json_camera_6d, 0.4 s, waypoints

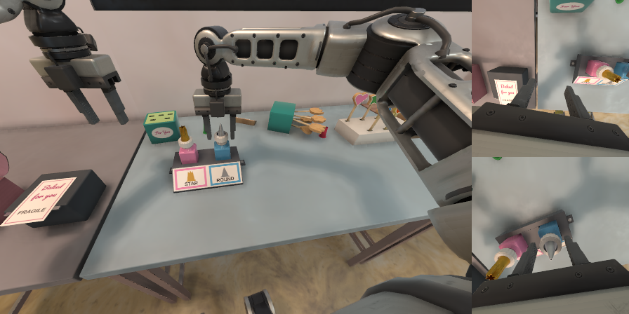R -43 -64 450, 0 75 67, 100 -2 1, 55. L -294 -89 360, 0 74 67, 100 1 0, 59. Base. Head -16 42. Camera 379, 0 -74 -67
{"right": {"position": [-0.043, -0.064, 0.450], "rotation": [-0.022, -0.667, 0.745, 1.000, -0.017, 0.014], "gripper": 0.055}, "left": {"position": [-0.294, -0.089, 0.360], "rotation": [0.006, -0.671, 0.742, 1.000, 0.006, -0.002], "gripper": 0.059}, "base": [0.000, 0.000, 0.000], "head": [-0.278, 0.735]}

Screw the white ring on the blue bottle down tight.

{"right": {"position": [-0.043, -0.065, 0.450], "rotation": [-0.777, -0.419, 0.470, 0.630, -0.523, 0.574], "gripper": 0.055}, "left": {"position": [-0.294, -0.089, 0.360], "rotation": [0.006, -0.671, 0.742, 1.000, 0.006, -0.002], "gripper": 0.059}, "base": [0.000, 0.000, 0.000], "head": [-0.278, 0.734]}
